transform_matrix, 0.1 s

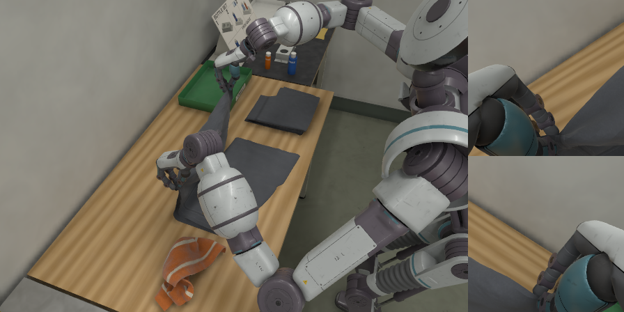R 740 -204 282, 1 0 -100, 100 0 1, 0, tips 20 51 152, 32 64 155, 4 63 153. L 755 212 176, 1 0 -100, -100 1 -1, 0, tips 23 -49 152, 33 -68 155, 7 -64 153. Base. Camera 275 949 1136, 25 -67 -70, -94 -35 0
right matrix: 0.004 1.000 0.007 0.740 1.000 -0.004 0.000 -0.204 0.000 0.007 -1.000 0.282; gripper: 0.000; thumb: 0.020 0.051 0.152; index: 0.032 0.064 0.155; middle: 0.004 0.063 0.153
left matrix: -0.011 -1.000 0.011 0.755 -1.000 0.011 -0.004 0.212 0.004 -0.011 -1.000 0.176; gripper: 0.000; thumb: 0.023 -0.049 0.152; index: 0.033 -0.068 0.155; middle: 0.007 -0.064 0.153
base: 0.000 0.000 0.000

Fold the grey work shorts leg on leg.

right matrix: 0.005 1.000 0.008 0.721 1.000 -0.005 0.000 -0.206 0.000 0.008 -1.000 0.274; thumb: 0.025 0.082 0.138; index: 0.028 0.041 0.144; middle: 0.006 0.053 0.148
left matrix: -0.011 -1.000 0.011 0.742 -1.000 0.011 -0.004 0.213 0.004 -0.011 -1.000 0.172; thumb: 0.026 -0.081 0.138; index: 0.029 -0.044 0.144; middle: 0.006 -0.055 0.149
